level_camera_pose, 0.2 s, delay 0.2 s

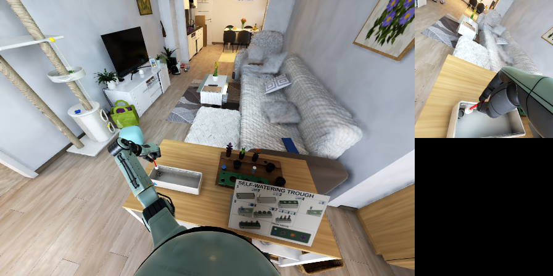R -337 697 521, 0 100 -1, 60 1 80, 0, tips 20 43 149, 22 65 151, 8 53 83, -13 49 74. Base. Camera 890, 0 70 71, 100 0 0
R416674380500600499560501580000t500500500i500500500m500500500r500500500 B500500500

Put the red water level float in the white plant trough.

R416686381499600499560502580000t501505499i501494498
